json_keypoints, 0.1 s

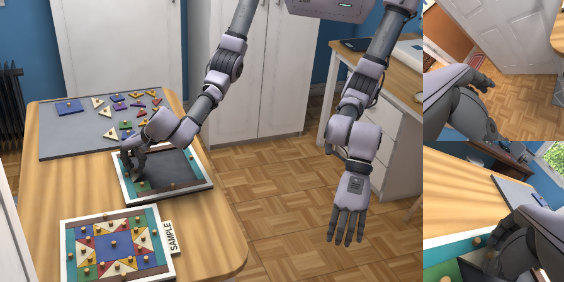R 531 -442 40, 0 -2 -100, -14 -99 2, 23, tips 15 28 125, 22 65 126, 5 66 126, -11 40 64, -27 37 58. L 594 186 104, 0 0 -100, -100 0 0, 96, tips 15 12 123, 26 -105 124, 5 -106 125, -16 -106 122, -40 -102 103. Base. Camera 1466 193 894, -77 -31 -56, -38 92 1
{"right": {"points": [531.1, -439.8, 160.1, 534.2, -421.0, 39.8, 528.3, -463.3, 40.6], "thumb": [15.0, 28.1, 124.6], "index": [22.1, 65.3, 125.5], "middle": [5.0, 66.3, 125.5], "ring": [-11.3, 40.0, 64.3], "little": [-27.0, 37.5, 57.8]}, "left": {"points": [594.3, 185.8, 223.6, 536.3, 185.8, 103.6, 652.3, 185.8, 103.6], "thumb": [15.0, 12.0, 123.1], "index": [25.9, -105.4, 124.4], "middle": [5.0, -106.2, 125.3], "ring": [-16.1, -106.3, 121.7], "little": [-39.7, -102.0, 103.2]}, "base": [0.0, 0.0, 0.000]}

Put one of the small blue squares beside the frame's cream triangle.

{"right": {"points": [529.2, -440.8, 175.1, 532.2, -421.8, 54.8, 526.2, -464.4, 55.6], "index": [22.1, 65.8, 125.6], "middle": [5.0, 66.1, 125.5], "ring": [-11.3, 39.9, 66.2], "little": [-27.3, 37.5, 58.0]}, "base": [0.1, -0.2, 0.000]}
